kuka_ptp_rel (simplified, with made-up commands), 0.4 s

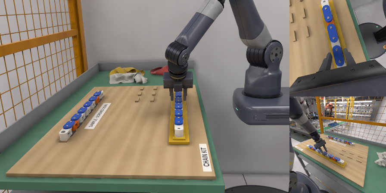R joints -32 38 98 -28 64 139, 413 109 69, 1 -50 -87, -100 -1 0, 40. Torso joints 505. Base. Camera 398 1256 422, 13 -95 -29, -99 -12 -5

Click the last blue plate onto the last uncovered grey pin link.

PTP_REL {A1 -0.01, A2 -4.99, A3 -0.47, A4 1.15, A5 4.09, A6 -3.12}
GRIP(79.6)
